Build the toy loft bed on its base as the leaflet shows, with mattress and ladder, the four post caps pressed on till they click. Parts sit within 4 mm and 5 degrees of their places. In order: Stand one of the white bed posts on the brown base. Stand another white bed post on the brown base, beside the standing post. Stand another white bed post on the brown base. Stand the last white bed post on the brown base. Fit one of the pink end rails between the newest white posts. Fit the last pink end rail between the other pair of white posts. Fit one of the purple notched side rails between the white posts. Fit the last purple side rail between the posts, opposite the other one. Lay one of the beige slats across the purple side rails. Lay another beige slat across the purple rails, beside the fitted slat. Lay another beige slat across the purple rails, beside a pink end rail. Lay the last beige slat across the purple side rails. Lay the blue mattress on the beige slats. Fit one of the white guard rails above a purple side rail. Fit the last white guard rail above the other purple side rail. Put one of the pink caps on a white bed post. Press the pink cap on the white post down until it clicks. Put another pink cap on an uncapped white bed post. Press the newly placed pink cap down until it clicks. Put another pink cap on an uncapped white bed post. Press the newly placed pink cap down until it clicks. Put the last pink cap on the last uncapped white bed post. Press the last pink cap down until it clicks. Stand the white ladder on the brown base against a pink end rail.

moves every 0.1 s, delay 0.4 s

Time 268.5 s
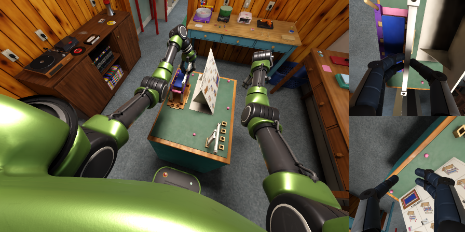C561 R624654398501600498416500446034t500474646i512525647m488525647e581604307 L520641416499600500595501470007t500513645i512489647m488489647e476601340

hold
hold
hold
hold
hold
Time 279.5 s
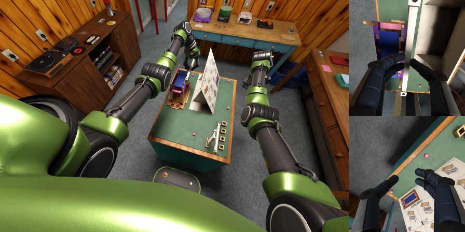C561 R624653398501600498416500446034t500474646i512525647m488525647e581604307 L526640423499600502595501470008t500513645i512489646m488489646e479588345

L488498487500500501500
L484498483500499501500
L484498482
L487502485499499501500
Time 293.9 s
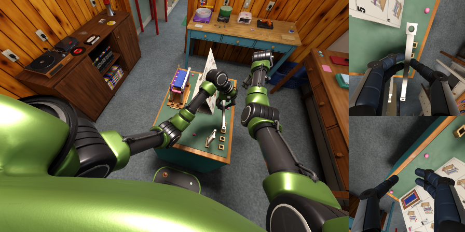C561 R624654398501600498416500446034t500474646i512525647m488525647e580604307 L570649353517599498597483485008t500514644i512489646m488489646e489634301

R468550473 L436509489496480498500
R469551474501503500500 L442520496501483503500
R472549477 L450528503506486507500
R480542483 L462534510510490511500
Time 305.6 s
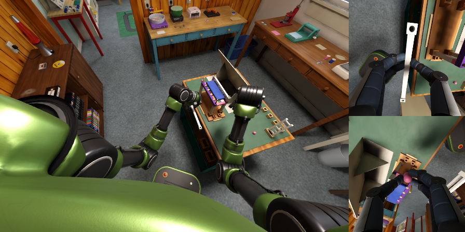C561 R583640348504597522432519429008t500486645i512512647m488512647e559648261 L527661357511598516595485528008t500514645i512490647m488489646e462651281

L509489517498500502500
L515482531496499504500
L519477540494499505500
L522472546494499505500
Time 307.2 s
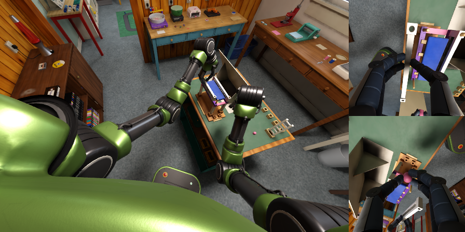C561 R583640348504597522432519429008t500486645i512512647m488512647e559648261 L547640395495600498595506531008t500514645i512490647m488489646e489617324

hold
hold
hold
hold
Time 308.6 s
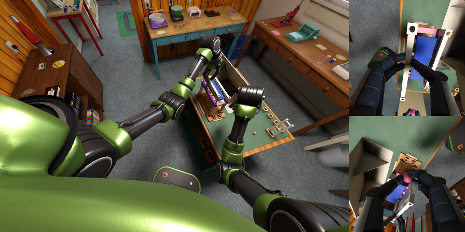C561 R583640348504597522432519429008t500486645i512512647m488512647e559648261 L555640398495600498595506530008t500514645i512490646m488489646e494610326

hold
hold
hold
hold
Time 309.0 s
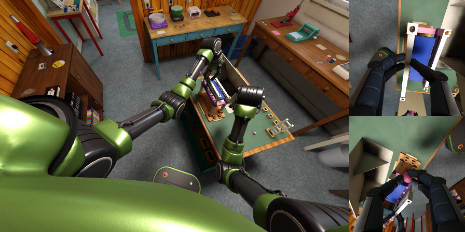C561 R583640348504597522432519429008t500486645i512512647m488512647e559648261 L556641398495600498595505530008t500514645i512490646m488489646e494610326

hold
L498499498
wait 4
L499499499499499499500
L500499500498498498500
hold
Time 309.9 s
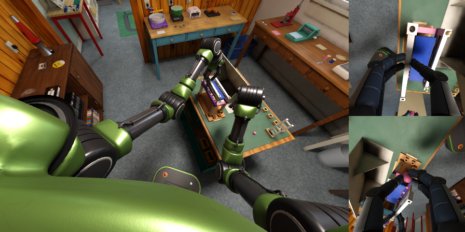C561 R583640348504597522432519429008t500486645i512512647m488512647e559648261 L555641398495600498595505530008t500514645i512490646m488489646e494610326

hold
L499499499
hold
hold
hold
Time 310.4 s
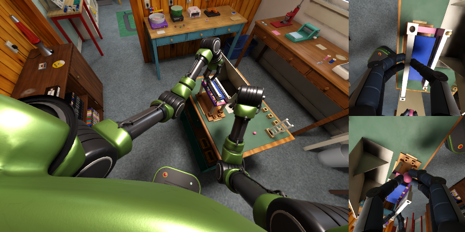C561 R583640348504597522432519429008t500486645i512512647m488512647e559648261 L556642398497600496595505532008t500514645i512490646m488489646e494610326

hold
L499501499
Rm500491496 L499504499
L499506499
L499505499i500506498
L499503499
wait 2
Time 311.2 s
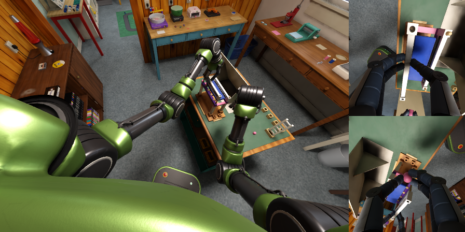C561 R583640348504597522432519429008t500486645i512512647m488512647e559648261 L556642398497600496595504532008t500514645i512490646m488489646e494610326

hold
hold
hold
hold
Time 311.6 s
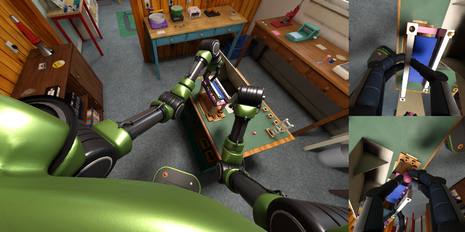C561 R583640348504597522432519429008t500486645i512512647m488512646e559648261 L556644398497600496595504532008t500514645i512489646m488489646e493611326

L499507499
L499514499
L499521498
L499522499
L499520499
L499516499
hold
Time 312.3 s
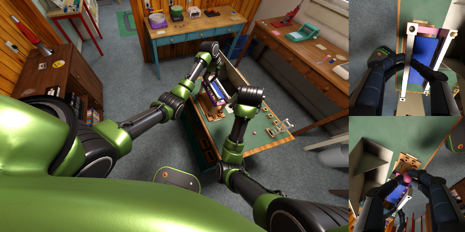C561 R583640348504597522432519429008t500486645i512512647m488512646e559648261 L556646399497600496595504532008t500514645i512489646m488489646e493611326

L499504498
hold
hold
hold
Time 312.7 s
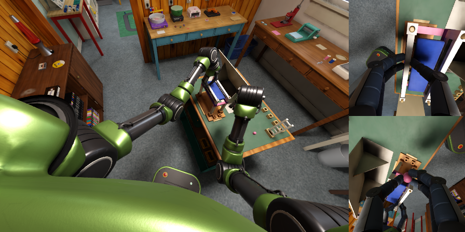C561 R583640348504597522432519429008t500486645i512512647m488512646e559648261 L555654398497600496595505532008t500514645i512489646m488489646e493613325

hold
hold
L500500499
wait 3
L499500499t500496499i500503499m500503499
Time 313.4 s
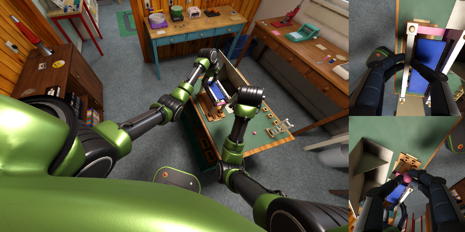C561 R583640348504597522432519429008t500486645i512512647m488512646e559648261 L556654398497600496595504532008t500514645i512489646m488489646e492614325

Lt500501500i500501500m500501500
Lt500502500i500499500m500499500
Lt500503500i500497500m500497500
Lt500503500i500496500m500496500
Lt500503500
Lt500503500
hold
Lt500502500
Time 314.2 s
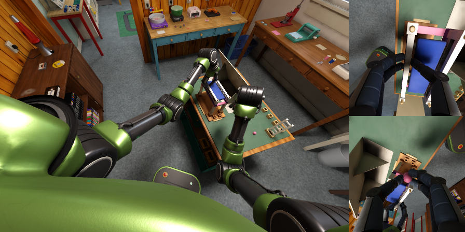C561 R583640348504597522432519429008t500486645i512512647m488512646e559648261 L556654398497600496595504532011t500516645i512488646m488487646e493614325

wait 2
R502498511497500501500 L500489499
R504496524494500501500 L500478499t500506501i500494500m500495500
R507492541490500502500 L499470498t500507501i500491500m500492500
R508491552487500502500 L494472496501500499500m500492500
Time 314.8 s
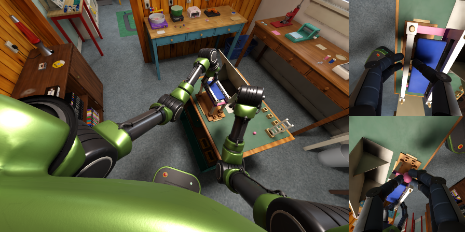C561 R583640348504597522432519429008t500486645i512512647m488512646e559648261 L556654398497600496595504532018t500519645i512485646m488484646e492614325

R508492552487499502500 L484483490504499499500i500495500
R506496545489499502500 L473497484506499498500
R504505530492500501500 L461511477508498497500
R502513516 L453520472509498496500
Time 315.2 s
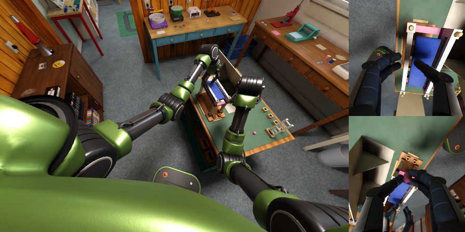C561 R584639357502599514432512428008t500486645i512512647m488512646e560644270 L556648398497600496595504532029t500525645i512479646m488479646e493612325

R500513506 L449526470510497495500
L448528469510497495500
L448529470510497495500
L448529470510498496500
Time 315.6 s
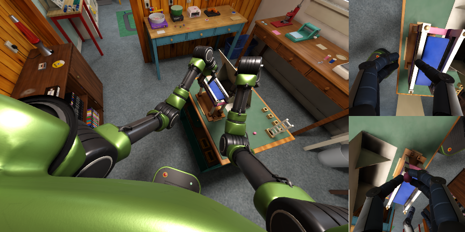C561 R586639371500600501432501427008t500486645i512512647m488512646e563633286 L547647393500600504594499533034t500526646i512476646m488476646e488622319

L448529470511498496500
L448529470511498496500
L450528470510498495500
L453526472509498495500
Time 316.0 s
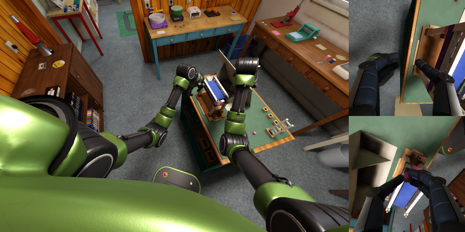C561 R587641372500600500432500427008t500486645i512512647m488512646e563633287 L530657384506599516593489536034t500526646i512476646m488475646e473640303

L461522476508498496500
L471517482506498497500
L483510490
L492504495
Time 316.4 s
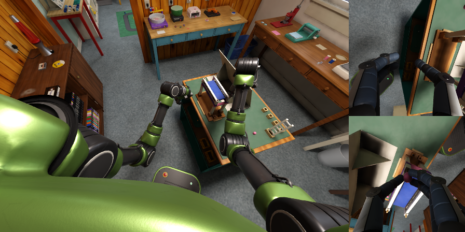C561 R587641372500600501432501427008t500486645i512512647m488512646e563633287 L513666374511595528591479536034t500526646i512475646m488475646e459651283

hold
hold
hold
R500504499
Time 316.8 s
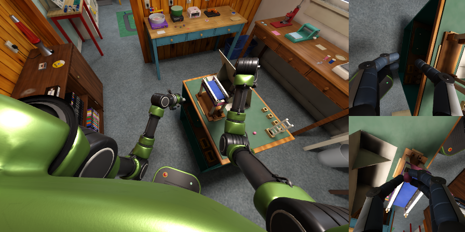C561 R587641372500600501432501427008t500486645i512512647m488512646e564633287 L503672369514593535589473536034t500526646i512475646m488475646e452654268

R499509499
R499513500
R499514500
R500512500
R500510499
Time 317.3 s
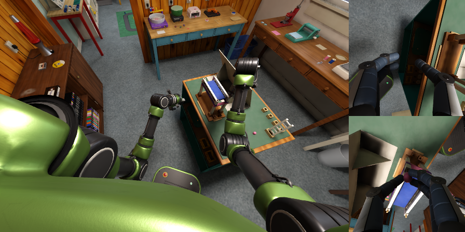C561 R587642372500600501432501427008t500486645i512512647m488512646e563633287 L503672369514593535589474536034t500526646i512475646m488475646e451654267

R500508499
R500507499
hold
R500502499
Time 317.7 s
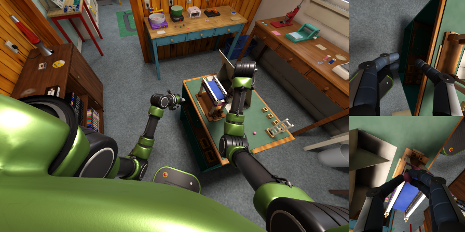C561 R587646373500600501432501427008t500486645i512512647m488512646e563634286 L503672369514593535589474536034t500526646i512475646m488475646e451654267

hold
hold
hold
hold
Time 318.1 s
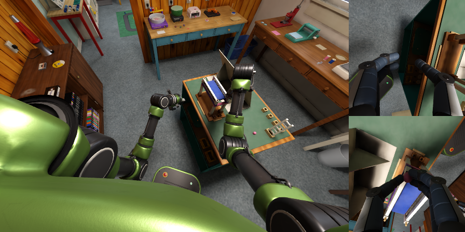C561 R587649373500600501432501427008t500486645i512512647m488512646e563635285 L503672369514593535589474536034t500526646i512475646m488475646e451654267

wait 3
R500500499
hold
hold
Rt500505498i500497499m500495498
Rt500501500i500499500m500499500
Rt500499500i500501500m500501500
Rt500497500i500503500m500503500
Rt500496500i500504500m500504500
Rt500494500i500508500m500506500
Rm500505500
Ri500504500
hold
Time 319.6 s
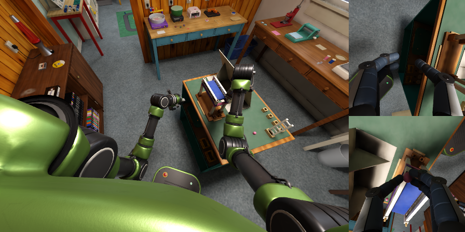C561 R587649373500600501432501427012t500484645i512513647m488514647e563635285 L503672369514593535589474536034t500526646i512475646m488475646e451654267

hold
hold
hold
R497490497499500501500
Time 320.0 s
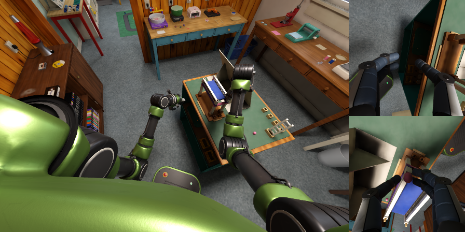C561 R587650373500600501432501427023t500479645i512520647m488519647e563635284 L503672369514593535589474536034t500526646i512475646m488475646e451654267

R495481495498500502500
R490480490497500502500
R487488486497500503500
R489500487
R493508492
R498512496
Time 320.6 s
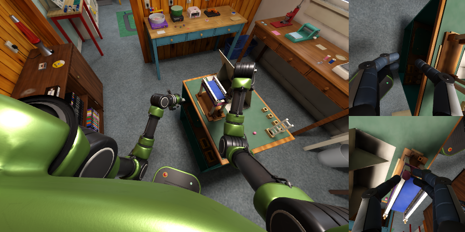C561 R586646372499600499432499427025t500478645i512520647m488520647e563634285 L503672369514593535589474536034t500526646i512475646m488475646e451654267

R499515498
R500515498t500500501
hold
hold
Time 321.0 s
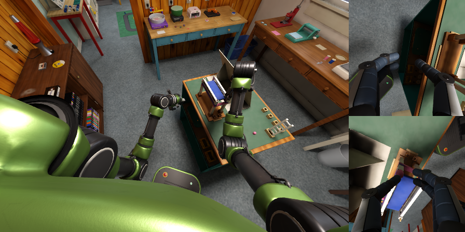C561 R583645369497600498432497427025t500478645i512520647m488520647e562635285 L503672369514593535589474536034t500526646i512475646m488475646e451654267

R499506497t500498503
R499499498
R503497502
R507498507499500500500t500498502
R511503509501500499500
